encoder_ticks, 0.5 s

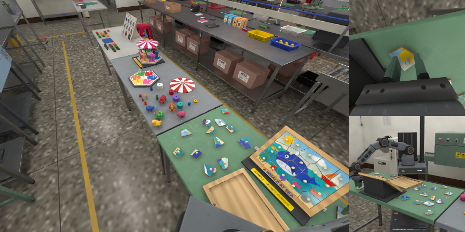R joints 55 65 66 0 49 -18, 395 -470 35, 0 0 -100, -60 -80 0, 34. Torso joints 548. Base. Camera 13 197 776, 63 26 -74, 38 -92 0
2668,2783,2800,2048,2609,1849,34,548,0,0,2048

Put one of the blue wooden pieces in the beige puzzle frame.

2668,2798,2793,2048,2600,1849,20,548,0,0,2048
